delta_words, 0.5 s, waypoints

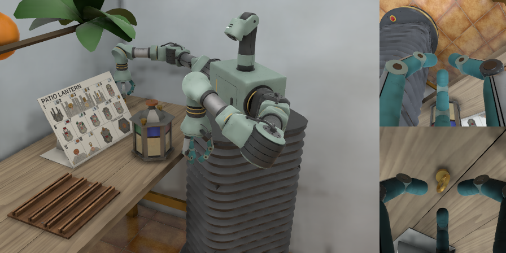R -340 793 2041, 0 100 0, 95 0 -33, 43, tips 0 -30 133, 25 15 132, -26 15 132. L 25 645 1135, 0 100 0, -63 0 -77, 19, tips 0 18 146, 15 -9 146, -14 -9 147. Base. Camera 854, 1 43 90, 100 -1 0

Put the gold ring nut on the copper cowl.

R down 45 near 2 open 1t500500500i500500500m500500500 L right 0 tipaway 0 open 1t500500500i500500500m500500500 B500500500
